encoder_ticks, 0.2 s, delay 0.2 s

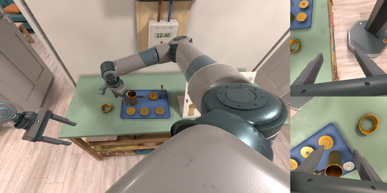R joints 69 46 -89 108 -114 86 -32, 555 -276 967, 3 -11 -99, 99 10 2, 80. L joints 59 29 -70 90 -85 83 -74, 538 44 1003, -35 -43 -83, -78 63 0, 88. Torso joints 892. Base. Head -44 52. Camera 112 -53 1610, 44 -43 -79, -69 -72 0
2829,2576,1030,3282,756,3024,1689,80,2718,2376,1250,3075,1086,2996,1208,88,892,0,0,2048,1548,2639

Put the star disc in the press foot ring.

2773,2783,1010,3428,742,2915,1570,80,2494,2315,1369,2989,1073,2597,1332,88,892,0,0,2048,1549,2639
